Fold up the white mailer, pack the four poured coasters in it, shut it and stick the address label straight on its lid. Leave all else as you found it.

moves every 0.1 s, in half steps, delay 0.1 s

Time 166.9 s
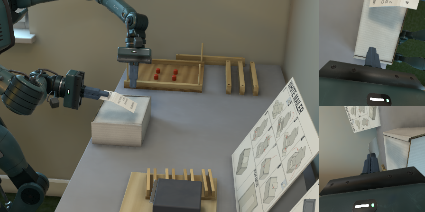C524 R456660629598514489486599501000e410632560 L475665663496591458400500509000e430598742

R505514601e524528600
R504508564
R503504524
R501502504
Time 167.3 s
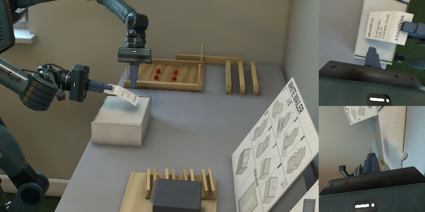C524 R458662647598514489486599501000e415639580 L475665663496591458400500509000e430598742

hold
hold
hold
hold
hold
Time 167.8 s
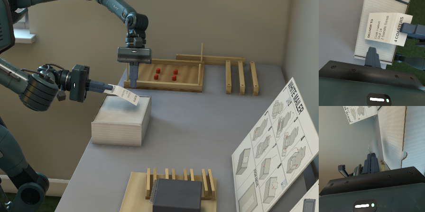C524 R458662647598514490486599501000e415639580 L475665663496591458400500509000e430598742

R505526493 L510508464510500499500
R505550487 L519516432523500498500
R505550487 L518522424527502497500
R503538494 L513520437526502496500
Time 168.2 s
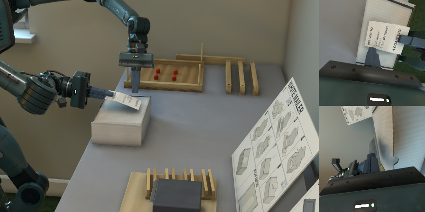C524 R458669646598514489486599501000e413641580 L477668653496595468400499510000e434597732

R500524500 L506522456521502497500
R499514501 L503522468517500498500
L501524477510500499500
R500500500 L499526487504500499500
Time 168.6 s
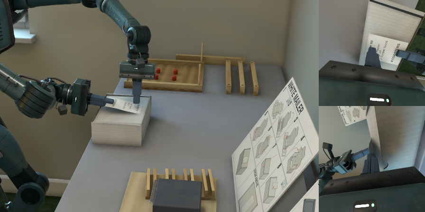C524 R458673645599514490486599501000e412644580 L478673643498598482401499510000e437599711

L500526494
L500522497
L500512500
hold
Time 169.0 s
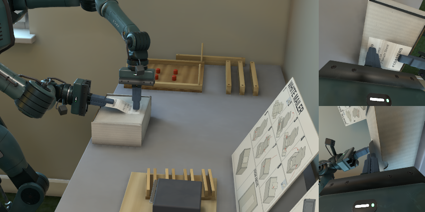C524 R459673645598514490486599501000e412644580 L478677643498599483401500510000e437601710

hold
R500500500500500500516
hold
hold
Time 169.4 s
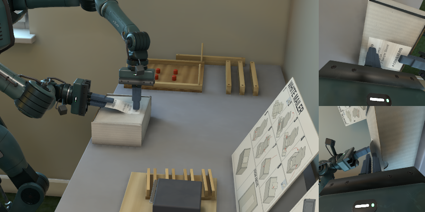C524 R458673645599514490486599502016e412644580 L478677643498599483401500510000e437601710

hold
R500498500
R500494500
R484492501e503496503
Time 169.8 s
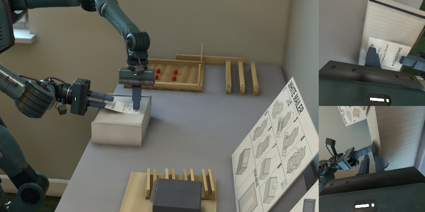C524 R458673645599514490486599502016e412644580 L478677643498599483401500510000e437601710

R456490502e500502506
R436486498e490518501
R427482488e475534488
R431476466e459540461
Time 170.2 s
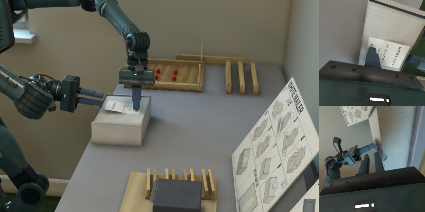C524 R446669644598514490486599502016e410647579 L478677643498599483401500510000e437601710

R441468438e447536432
R460470439e452522433
R483484467e473510465
hold
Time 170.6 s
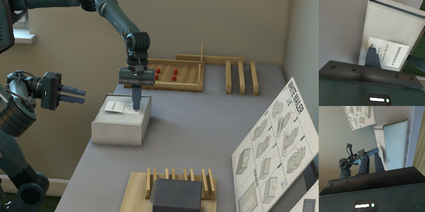C524 R436664634598514490486599502016e401652567 L478677643498599483401500510000e437601710

hold
hold
R501502499
L500510500
L496496501
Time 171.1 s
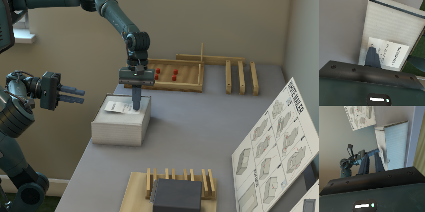C524 R437664634598514489486599502016e401652567 L478677643498599483401500510000e437601710

L490484501
L473482503
L462494505
L471516504
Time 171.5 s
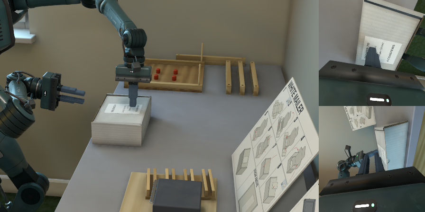C524 R437664634598514489486599502016e401652567 L474674643498599483401500510000e437598712

L487528501
L494522500
R500500500 L497510500
L494496500e499490501
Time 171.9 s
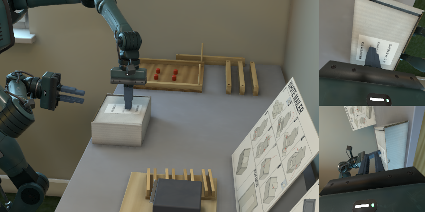C524 R437664634598514489486599502016e401652567 L472677644499598483401501510000e437598714

L487482501e497478506
L473480503
L462494505
L471516504
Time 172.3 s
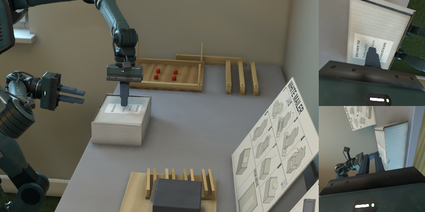C524 R437664634598514489486599502016e401652567 L466674644498599483401500510000e436594717

L486532499
L496526501
L497510500
L494496500
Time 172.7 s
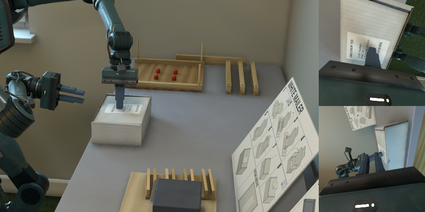C524 R436664634598514489486599502016e401652567 L465677644499598483401501510000e436595717

L487482501
L472478501
L460492504
L471518504
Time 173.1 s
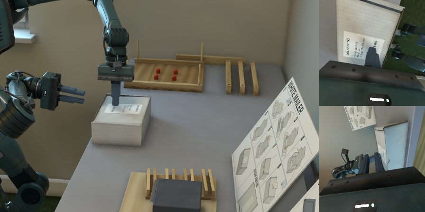C524 R437664634598514489486599502016e401652567 L459674645498598483401500510000e435592719

L487534504
L496526501
hold
hold
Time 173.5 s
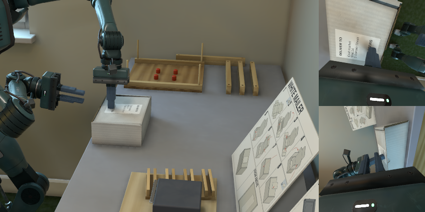C524 R436664634598514489486599502016e401652567 L457677645499598483401500510000e436593719

R490476474499500501540e476506471 L498488504500500500540
R480452451499500501540e453512448 L500462508500500500540
R481460461499500499540e459512458 L501440516494500497540
R491482484500500497540e477508483 L497438527489500494540
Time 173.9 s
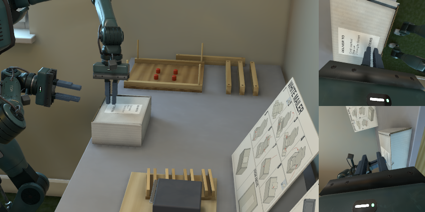C524 R433657627598514489486599501037e394654560 L457670647499598482401501510018e434589723

R500496497500500500533e489504497 L498442545486500491540
R500500500500500500500 L496444558488500490540
R500500500 L491446570488498490535
L488446584486498491500e444480605
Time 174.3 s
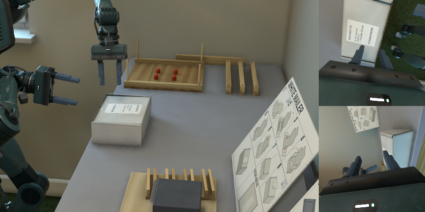C524 R433656627598514490486599502068e393655559 L456659657506596473401509510049e430584736

L486452594488500492500
L486458591490500492500
L490474563495500494500
L497488530
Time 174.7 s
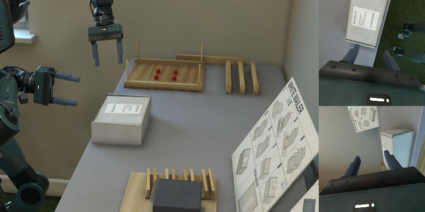C524 R433656627598514490486599501070e393654559 L453649677513592464402517508071e414583762

L500498508
hold
hold
hold
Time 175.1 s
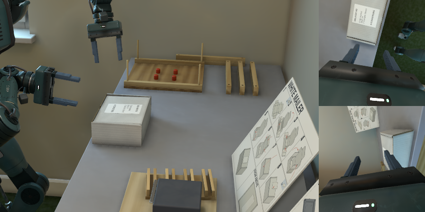C524 R434656627598514489486599502070e393654559 L453648678513593465402517508071e413583763

hold
hold
hold
hold
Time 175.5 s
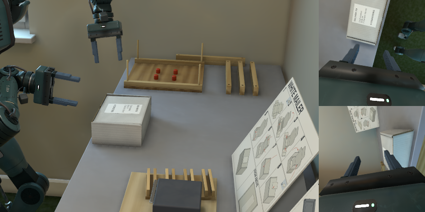C524 R433656627598514489486599502070e393654559 L453648678513593465402517508071e413583763

hold
hold
hold
hold
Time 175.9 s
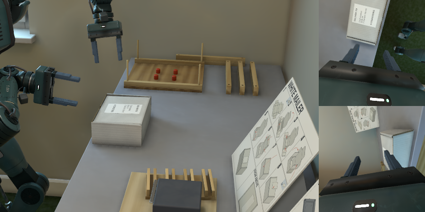C524 R433656627598514489486599502070e393654559 L453649678513593465402517508071e413583763

done
